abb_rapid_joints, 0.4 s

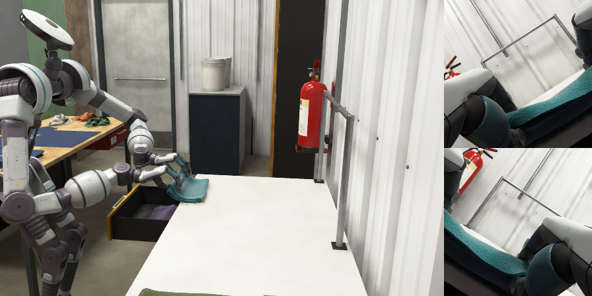R joints 31 30 -42 116 -43 -47 69, 685 -67 850, 72 6 -69, 69 6 72, 4, tips 21 48 151, 28 72 154, 6 73 154. L joints 63 49 -83 118 -40 -64 99, 683 111 853, 71 -7 -70, -70 7 -71, 3, tips 20 -47 152, 27 -70 154, 6 -70 154. Torso joints 486. Base. Camera 1114 -1736 1502, -13 96 -26, 99 13 0
T_ROB_R: MoveAbsJ [30.6,30.0,-42.4,116.1,-42.8,-47.2,69.3], vmax, fine, tool0;
T_ROB_R: g_MoveTo 4.1;
T_ROB_R: Set_thumb [21.2,47.7,151.4];
T_ROB_R: Set_index [28.1,71.7,154.0];
T_ROB_R: Set_middle [5.7,72.5,154.0];
T_ROB_L: MoveAbsJ [62.8,49.2,-82.6,117.7,-39.9,-64.4,99.2], vmax, fine, tool0;
T_ROB_L: g_MoveTo 2.8;
T_ROB_L: Set_thumb [20.1,-47.0,152.0];
T_ROB_L: Set_index [26.6,-70.3,154.5];
T_ROB_L: Set_middle [6.1,-70.3,154.4];
Set_torso [486.4];
Set_base [0.0,0.0,0.0];

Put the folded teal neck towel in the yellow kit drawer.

T_ROB_R: MoveAbsJ [32.3,32.0,-43.4,121.3,-34.7,-53.6,63.7], vmax, fine, tool0;
T_ROB_R: g_MoveTo 0.0;
T_ROB_R: Set_thumb [25.2,75.7,139.4];
T_ROB_R: Set_index [28.8,50.1,145.0];
T_ROB_R: Set_middle [6.2,62.1,149.5];
T_ROB_L: MoveAbsJ [64.2,51.0,-81.6,123.0,-32.2,-66.1,94.1], vmax, fine, tool0;
T_ROB_L: g_MoveTo 0.0;
T_ROB_L: Set_thumb [24.9,-77.2,138.9];
T_ROB_L: Set_index [28.7,-47.4,144.7];
T_ROB_L: Set_middle [6.6,-59.0,149.1];
Set_base [-0.1,-0.2,0.0];
